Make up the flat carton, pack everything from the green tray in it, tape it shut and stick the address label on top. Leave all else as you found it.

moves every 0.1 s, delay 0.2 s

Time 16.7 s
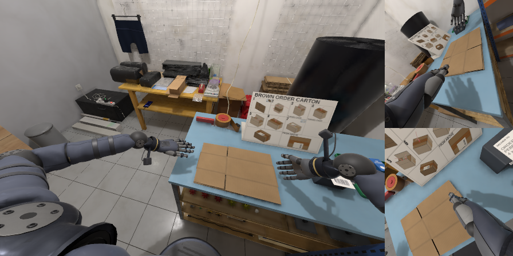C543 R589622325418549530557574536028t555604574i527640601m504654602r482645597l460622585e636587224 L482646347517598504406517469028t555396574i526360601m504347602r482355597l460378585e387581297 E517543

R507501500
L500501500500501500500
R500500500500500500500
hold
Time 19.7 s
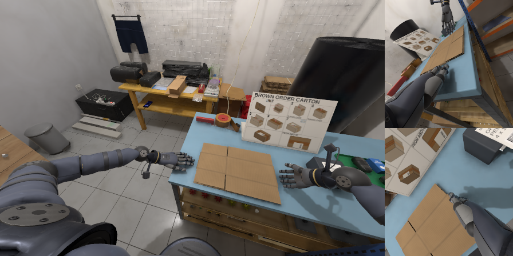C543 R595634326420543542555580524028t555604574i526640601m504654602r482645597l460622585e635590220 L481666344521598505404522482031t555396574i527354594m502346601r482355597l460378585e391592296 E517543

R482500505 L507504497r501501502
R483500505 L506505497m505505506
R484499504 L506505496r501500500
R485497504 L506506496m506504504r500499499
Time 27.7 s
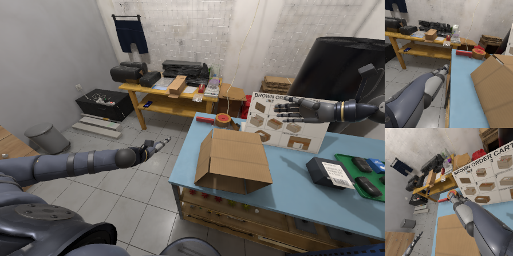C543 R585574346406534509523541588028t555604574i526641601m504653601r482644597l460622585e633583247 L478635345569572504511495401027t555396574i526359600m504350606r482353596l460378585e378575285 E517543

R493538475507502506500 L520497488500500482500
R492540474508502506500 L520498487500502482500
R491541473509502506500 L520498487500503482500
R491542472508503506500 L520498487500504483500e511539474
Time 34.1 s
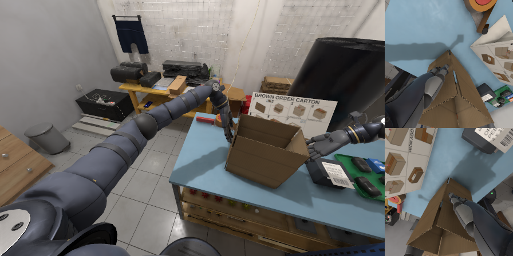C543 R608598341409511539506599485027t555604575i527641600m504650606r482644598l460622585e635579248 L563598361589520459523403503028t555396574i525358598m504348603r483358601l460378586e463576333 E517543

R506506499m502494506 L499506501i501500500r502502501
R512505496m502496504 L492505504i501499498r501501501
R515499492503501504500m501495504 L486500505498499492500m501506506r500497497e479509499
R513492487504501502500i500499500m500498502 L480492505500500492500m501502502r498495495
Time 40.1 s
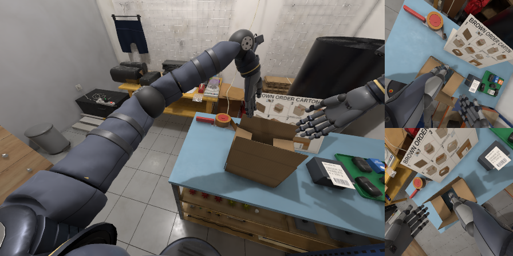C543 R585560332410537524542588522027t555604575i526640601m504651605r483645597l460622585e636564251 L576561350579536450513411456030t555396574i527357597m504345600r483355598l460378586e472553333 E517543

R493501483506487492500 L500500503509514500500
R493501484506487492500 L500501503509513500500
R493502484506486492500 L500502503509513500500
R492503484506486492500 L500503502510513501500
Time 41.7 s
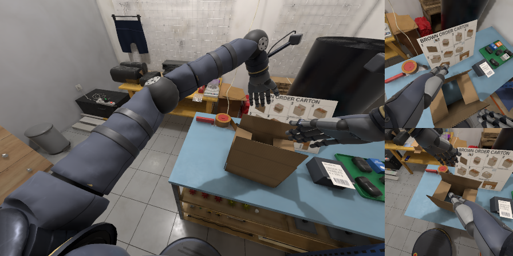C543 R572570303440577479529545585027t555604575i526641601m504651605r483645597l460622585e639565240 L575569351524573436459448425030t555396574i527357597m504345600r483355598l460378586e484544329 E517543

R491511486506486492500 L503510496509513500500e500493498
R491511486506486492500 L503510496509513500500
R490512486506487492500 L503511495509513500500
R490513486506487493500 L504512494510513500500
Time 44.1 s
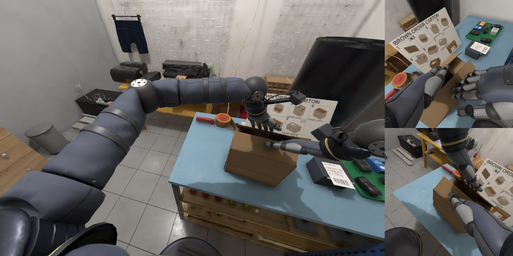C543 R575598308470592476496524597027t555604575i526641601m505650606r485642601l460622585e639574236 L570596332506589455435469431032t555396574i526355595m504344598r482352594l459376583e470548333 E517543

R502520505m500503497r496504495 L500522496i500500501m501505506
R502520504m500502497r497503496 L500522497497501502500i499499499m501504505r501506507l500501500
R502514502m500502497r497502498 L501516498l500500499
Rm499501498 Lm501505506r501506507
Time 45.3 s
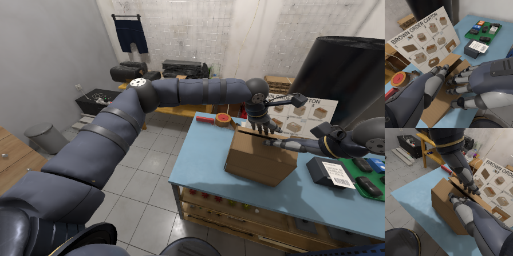C543 R575597309470592477496523597029t555604575i526641601m504655600r482646596l460622585e638575237 L570595330505589454435468431028t555396574i527357597m505350605r483359601l460377585e470548333 E517543

R499484498r501499501 L500485502m500495495r500494494
L501495501
Lm500499498r500497497
Lm500499499
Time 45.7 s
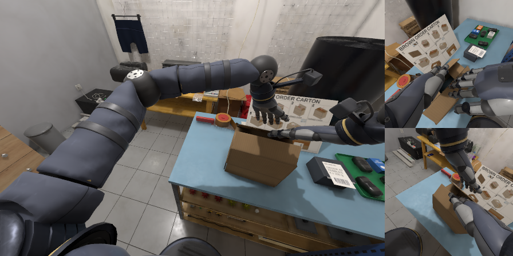C543 R575583307470592476496524597029t555604575i526641601m504654601r482645597l460622585e638570242 L570582331504588453435467432029t555396574i527357597m504348604r483358600l460377585e471542332 E517543

B500500499
B502500490
B504500475
B507500458
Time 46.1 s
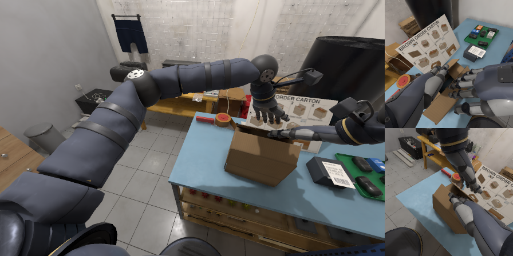C543 R574583307470592476496524597029t555604575i526641601m504654601r482645597l460622585e638570242 L570582331504588453435467432030t555396574i527357597m504346602r482355597l460377585e471542332 E517543

R503501499 L503501499 B510500446
Ri500499500 B511499438
Ri500503496 B511499434
R500499499 B511499437
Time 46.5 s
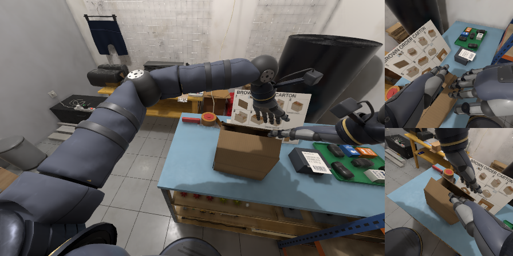C543 R575583307470592476496524597029t555604575i526641601m504654601r482645597l460622585e637570244 L570582331504588453435467432030t555396574i527357597m504346602r482355597l460377585e469542331 E517543

B510499445
Ri501503496 B508500457
B505500472
R497500501 B502500488
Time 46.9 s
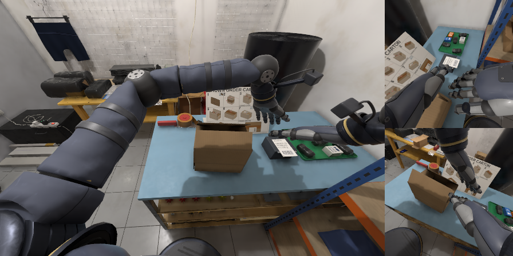C543 R575583307469592476496524597029t555604575i526641601m504654601r482645597l460622585e638570241 L570582331504588453435467432030t555396574i527357597m504346602r482355597l460377585e471542332 E517543

L497499500
Ri500503496
hold
hold
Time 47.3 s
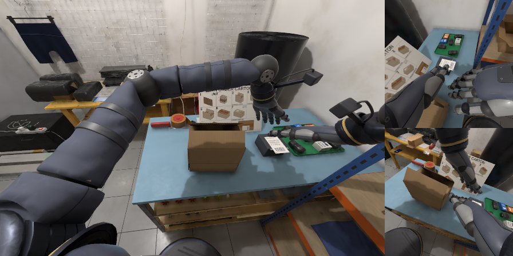C543 R574584307469592476496524597029t555604575i527640601m504654601r482645597l460622585e638570242 L570582331504588453435467432030t555396574i527357597m504346602r482355597l460377585e471542332 E517543

hold
Lt504502501i500500501
Lt524521509i498503503m500503502r500501501
Lt529553525i496509507m500507504r502503502l502499500
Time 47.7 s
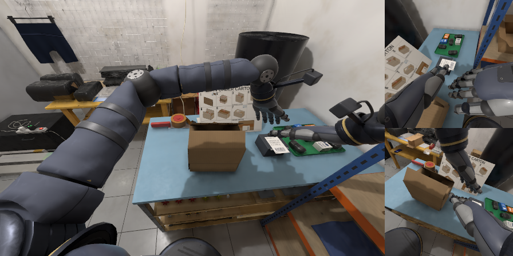C543 R574584307469592476496524597029t555604575i526641601m504654601r482645597l460622585e638570242 L570582331504588453435467432030t555396574i527357597m504346602r482355597l460377585e471542332 E517543

Lt508585537i495509507m500517506r504509505l505499500
Lt465600531i496509506m500518503r504509504l507498499
Lt436588512m499510501r503509504l507499499
Lt430580498m499505499
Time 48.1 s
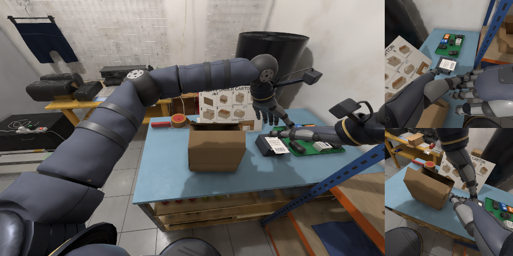C543 R574584307470592475496525597029t555604575i526641601m505654602r482644598l460622585e638570242 L570582331505588453435467431069t584444599i523365603m504356607r485360601l463376585e471542332 E517543

Rm491503497 Lt434577483
Rm488504496 Lt441576473m500502500r500501500l501499499
Rm487504496 Lt445574467
Rm485504495r501502498 Lt444572467
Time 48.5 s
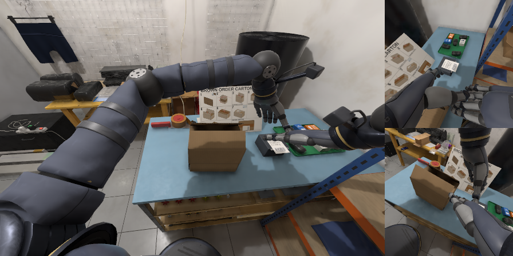C543 R571585305475593475489523597026t555604575i527641601m514649607r482644599l460622585e638571243 L572580334508587452441465427094t567479618i521370607m504369608r488369605l468375584e473541331 E517543

Rm485505494 Lt442572467
Ri500499500m486506492r501502498 Lt441569470
Ri500503496m488508491 Lt443569469
Rm488509489
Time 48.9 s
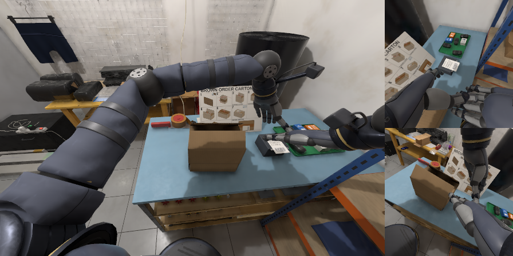C543 R571585305476594476489522597026t555604575i526641601m510648608r482645597l460622585e638571243 L572580334508587451443464427096t570483614i521370607m504369608r487369604l469375583e474541331 E517543

Rm487509488 L488506489t444568474i500510508m500510508r500508507l502506507
Rm486508489r500499501 L472503496507511496500t445565479i500508507m500508507
Rm485507490 L453499505510510494500t445566479r500506505l502504505
L442498511511509494500t441567483
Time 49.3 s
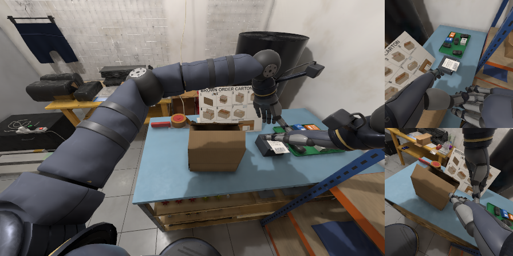C543 R570585305477594476488522597028t555604575i526641600m509653602r483646596l460622585e637571243 L571580334508587451443464426092t570482614i521375611m504374613r487373608l470378587e473540331 E517543

Rm502498503 L449495519511505492500t482509495e439503504
Ri500499500m508496507 L453495524510502494500t495495506e446502499
Ri501503496m509496507 L456496525508500496500t499494507e451504496
Rm505497504 L458499526507499497500t500494505e456506494
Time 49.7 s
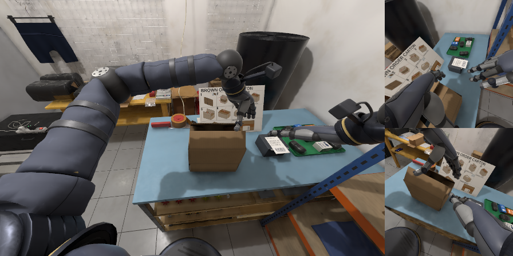C543 R575583307471593476495524597031t556603575i526641600m497657597r483645597l460622585e638570242 L549578341513592464437479425096t516537606i521378614m504377615r488377611l471380590e451541334 E517543

Rm502499501 L458501528507498497500e458508492
L459503530507498497500t500497502e463509491
Rm501500500 L461505531507498498500t500498501e466510490
Ri500499500m500499500 L463508532506498499500e471509490
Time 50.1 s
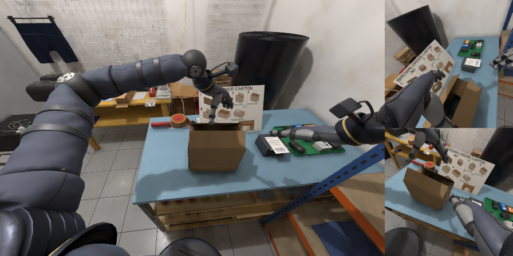C543 R574583307470592476496524597029t556603575i527641600m504654602r483645597l460622585e638570242 L530578354519595475439491422096t515531612i521378614m504377615r488377611l471380590e430543332 E517543

L465510533506497500500
Ri500503496 L466513534506497500500
L468514535507498500500
L470517536506498501500
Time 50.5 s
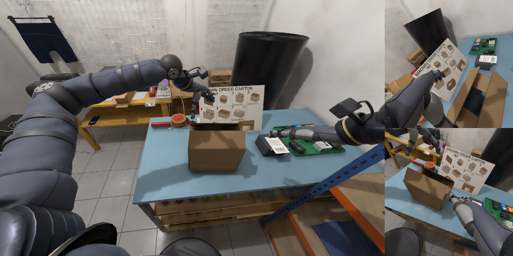C543 R574583307469592476496524597027t556603575i526638603m504653602r483645597l460622585e638570242 L516581367521596484441499419096t515529613i521378614m504377615r488377611l471380590e416548327 E517543

L472518537506497501500
L474520538506497501500e494508497
L476521537506498502500e499508500
L478523537505498503500e503509502
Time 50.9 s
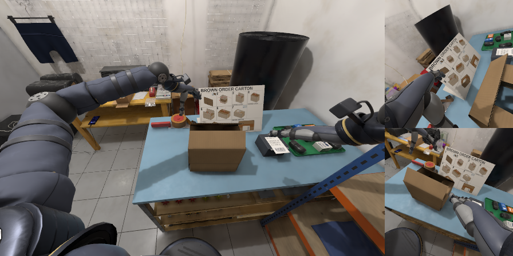C543 R574584307470592476496524597028t556603575i526640601m504653602r483645597l460622585e638570242 L501590385521598495444507417096t515529613i521378614m504377615r488377611l471380590e410553324 E517543

L479525538505498503500e506510504
L481525538505499503500e509509505
L483526538505499503500
L485527539505498503500
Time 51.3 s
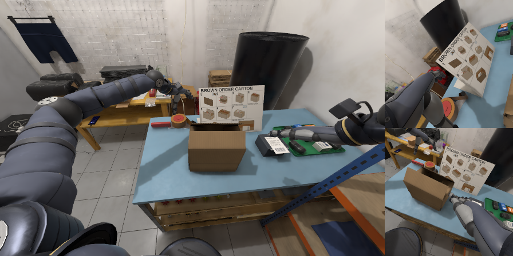C543 R574583307470592476496524597028t556603575i526640601m504653602r483645597l460622585e638570242 L491600402517599502446511417096t515529613i521378614m504377615r488377611l471380590e411557325 E517543

L486529538505498504500
L488529538505499504500
L490527535504500504500
L494517522503500503500
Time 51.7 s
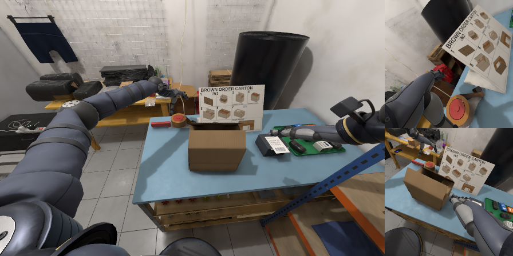C543 R574583307470592476496524597028t556603575i526640601m504653602r483645597l460622585e638570242 L484612420511599509447514417096t515529613i521378614m504377615r488377611l471380590e419562329 E517543

hold
L500499500501499500500
hold
hold
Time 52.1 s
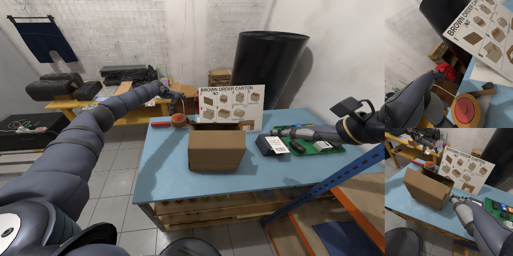C543 R574583307470592476496524597028t556603575i526640601m504653602r483645597l460622585e638570242 L481618428508599512446514417096t515529613i521378614m504377615r488377611l471380590e428567331 E517543

hold
hold
hold
L501500500
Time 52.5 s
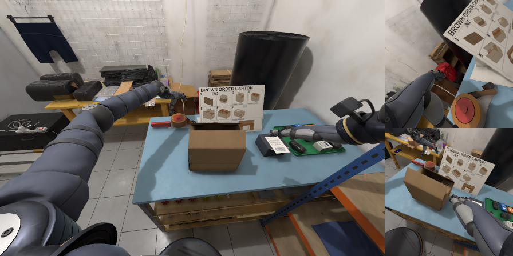C543 R574583307470592476496524597028t556603575i526640601m504653602r483645597l460622585e638570242 L481618428508599512447515417096t515529613i521378614m504377615r488377611l471380590e428567332 E517543

hold
hold
hold
L499506500500501500500
L499513500
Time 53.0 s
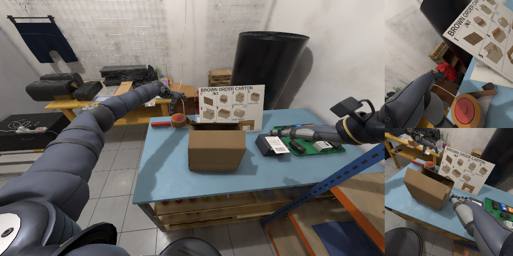C543 R574583307470592476496524597028t556603575i526640601m504653602r483645597l460622585e638570242 L482618428508599512447515417096t515529613i521378614m504377615r488377611l471380590e429567332 E517543

L500523501500501500500
L500529502500502500500
L500531502500503500500
L500529502
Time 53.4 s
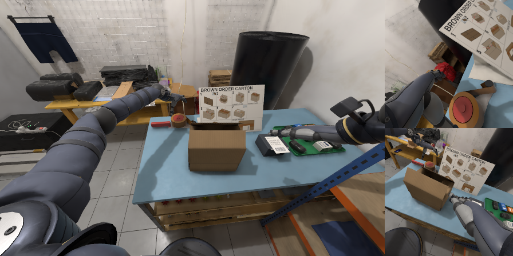C543 R574583307470592476496524597028t556603575i526641601m504653602r483645597l460622585e638570242 L481624428508599512446515417096t515529613i521378614m504377615r488377611l471380590e430570332 E517543

L500525500
L500522500
L499519500
L500518500
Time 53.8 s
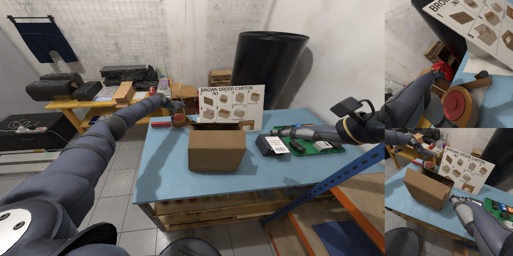C543 R574583307470592476496524597028t556603575i526641601m504653602r483645597l460622585e638570242 L481637429508599512443514419096t515529613i521378614m504377615r488377611l471380590e436577331 E517543

L500514501
L500510500
L499504500
hold
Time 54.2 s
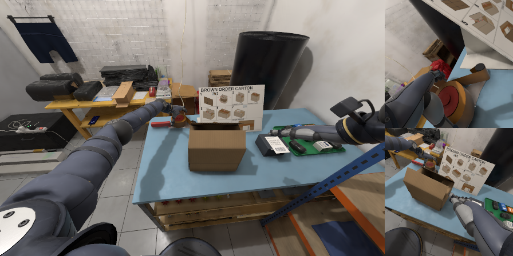C543 R574583307470592476496524597028t556603575i526641601m504653602r483645597l460622585e638570242 L481645429508599512443515419096t515529613i521378614m504377615r488377611l471380590e440582331 E517543

hold
L501500500500501500500t500496503i500505504m500505504r500505504l501505505
hold
Lt500501500i500506504m500506504r500505504l500505505
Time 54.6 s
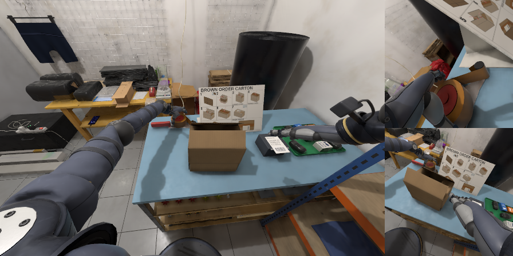C543 R574583307470592476496524597028t556603575i526641601m504653602r483645597l460622585e638570242 L481646429508599512443515419096t515529613i521378614m504377615r488377611l471380590e441582331 E517543

Lt500503498i500507504m500506504r500506504l500505504
Ri500499500 Li500506504m500506504r500506504l500505504
Ri500503496 Li500505503m500506503r500506503l500505503
Lt500501499i500506503m500506503r500506503l500504503
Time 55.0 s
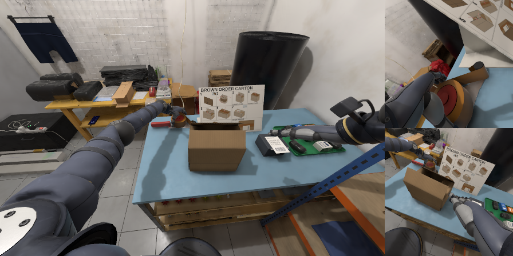C543 R574583307470592476496524597028t556603575i526641601m504653602r483645597l460622585e638570242 L481646429508599512443515419096t515529613i521386620m504385621r488385617l472388597e441582331 E517543

Li500506503m500506502r500505503l500505503
Lm500505502r500504502l500505503
Ri501503496 Li500504502m500505501r500505501l500504503
Li501500500m500505501r500505500
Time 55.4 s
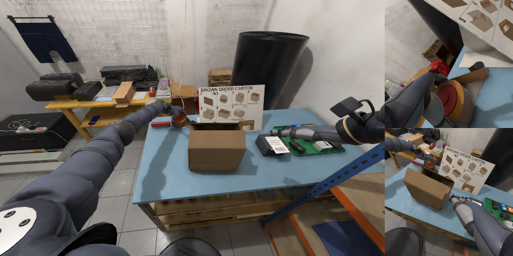C543 R574583307470592476496524597028t556603575i526641600m504653602r483645597l460622585e638570242 L481646429508599512443515419096t515530612i521393623m504393625r488392621l472394601e441582331 E517543

Ri500499500 Lm500505500r500506500
Ri500503496 L499500499m500505500r500506500l500502501
Lt500499501i500501501m500499500r500503500l500503502
Lt500494503i500504501m500501500l500503502
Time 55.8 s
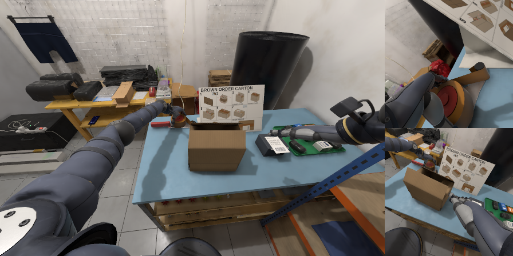C543 R574583307470592476496524597028t556603575i526639602m504653602r483645597l460622585e638570242 L481646429509599512443515419096t515530612i521394624m504399625r488399621l472397603e441582331 E517543

Lt500492504i499505502
Ri500499500 Lt500495503i499503501
Lm500503500r500501500
Ri501503496
